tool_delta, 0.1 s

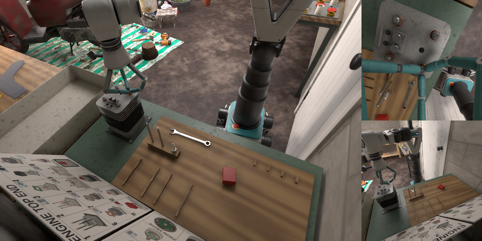R -223 506 534, 0 100 0, 63 0 78, 10, tips 0 -9 167, 11 6 168, -11 6 168. Base. Camera 662, -6 78 62, 100 7 0

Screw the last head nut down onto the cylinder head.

R500500500500500500508t500494500i503501500m497502500 B500500500
